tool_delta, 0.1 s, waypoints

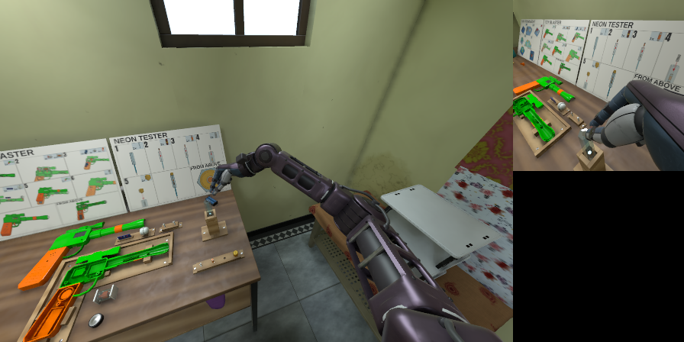R -130 362 378, -52 70 -48, -67 1 74, 0, tips 12 33 105, 13 47 106, 6 37 58, -9 35 51, -18 34 47. Base. Camera 560, 0 61 80, 100 0 0

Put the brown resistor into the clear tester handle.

R495508499499500499500t500508498i501492498m500500500r500500500l500500500 B500500500
